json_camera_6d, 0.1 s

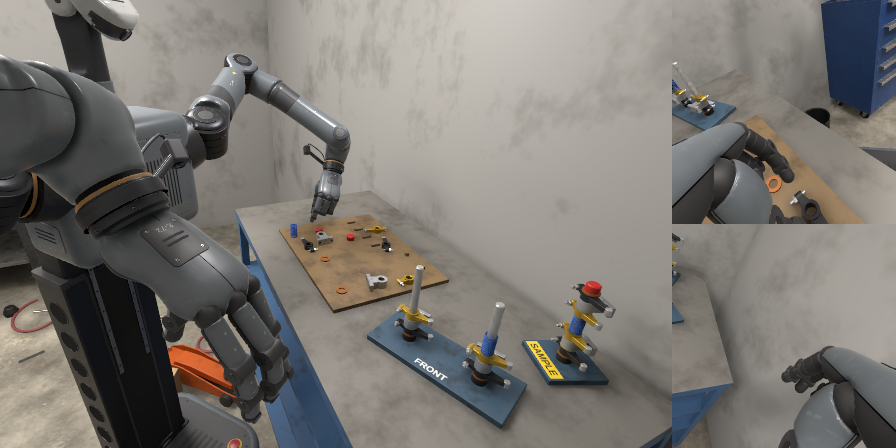R -104 116 335, -3 90 44, 90 22 -38, 96, tips 17 -13 122, 29 106 123, 6 107 125, -18 107 121. L -63 -30 1111, -37 83 41, -16 -49 86, 20, tips 17 -21 123, 26 -72 125, 6 -44 74, -13 -40 66. Base. Camera 586, 3 -90 -44
{"right": {"position": [-0.104, 0.116, 0.335], "rotation": [0.436, -0.385, 0.813, 0.900, 0.219, -0.378], "gripper": 0.096, "thumb": [0.017, -0.013, 0.122], "index": [0.029, 0.106, 0.123], "middle": [0.006, 0.107, 0.125], "ring": [-0.018, 0.107, 0.121]}, "left": {"position": [-0.063, -0.030, 1.111], "rotation": [-0.917, -0.247, -0.313, -0.159, -0.492, 0.856], "gripper": 0.020, "thumb": [0.017, -0.021, 0.123], "index": [0.026, -0.072, 0.125], "middle": [0.006, -0.044, 0.074], "ring": [-0.013, -0.040, 0.066]}, "base": [0.000, 0.000, 0.000]}

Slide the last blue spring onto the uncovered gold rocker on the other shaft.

{"right": {"position": [-0.104, 0.116, 0.335], "rotation": [0.436, -0.385, 0.814, 0.899, 0.219, -0.378], "gripper": 0.096, "thumb": [0.017, -0.013, 0.122], "index": [0.029, 0.106, 0.124], "middle": [0.006, 0.107, 0.125], "ring": [-0.018, 0.107, 0.121]}, "left": {"position": [-0.092, -0.031, 1.157], "rotation": [-0.930, -0.322, -0.175, 0.011, -0.502, 0.865], "gripper": 0.020, "thumb": [0.017, -0.021, 0.123], "index": [0.026, -0.071, 0.125], "middle": [0.006, -0.044, 0.074], "ring": [-0.013, -0.041, 0.066]}, "base": [0.000, 0.000, 0.000]}
